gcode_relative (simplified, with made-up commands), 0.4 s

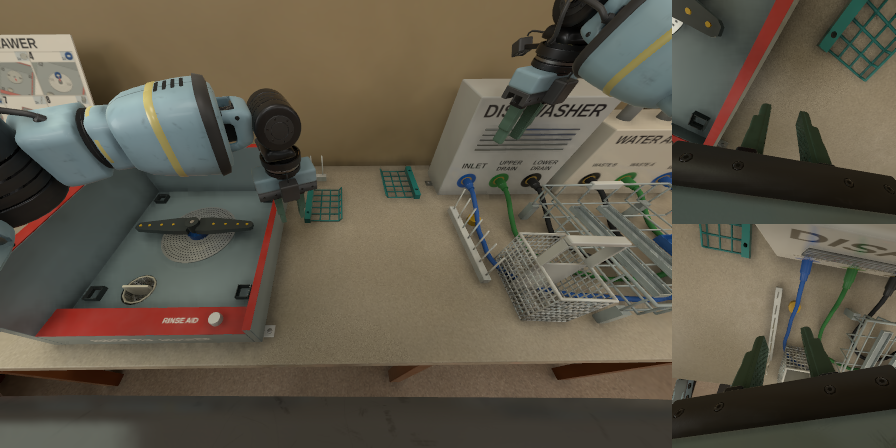R 655 -368 260, 1 1 -100, 40 -92 0, 40. L 540 97 135, 0 1 -100, 37 -93 -1, 31. Base. Camera 200 -2 501, 65 0 -76, 0 -100 0

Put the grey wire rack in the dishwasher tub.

M100 (base) 2.3 -13.1 -2.0
